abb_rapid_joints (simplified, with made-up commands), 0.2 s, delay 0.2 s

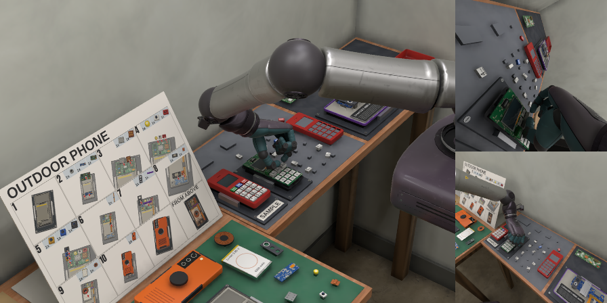R joints -45 76 -46 79 16 76 84, 464 42 36, -53 0 -85, -2 -100 1, 3, tips 18 33 107, 18 58 108, 7 44 67, -10 41 60, -21 40 54. Torso joints 758. Base. Camera -335 1189 1071, 52 -62 -58, -78 -63 -2
MoveAbsJ [-45.4,76.3,-46.3,79.0,16.0,76.1,83.7], v10, fine, tool0;
g_MoveTo 2.7;
Set_thumb [18.1,33.1,106.9];
Set_index [18.4,57.7,108.3];
Set_middle [6.8,43.8,67.2];
Set_ring [-10.1,41.4,59.8];
Set_little [-21.2,40.2,54.0];
Set_torso [757.9];
Set_base [0.0,0.0,0.0];

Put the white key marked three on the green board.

MoveAbsJ [-44.3,76.2,-46.4,78.4,17.0,78.2,85.2], v30, fine, tool0;
g_MoveTo 0.0;
Set_thumb [18.1,35.6,105.6];
Set_index [19.4,55.3,106.4];
Set_middle [6.8,43.8,66.8];
Set_ring [-10.3,41.9,59.3];
Set_little [-20.7,40.6,53.6];
Set_base [0.1,0.0,0.0];
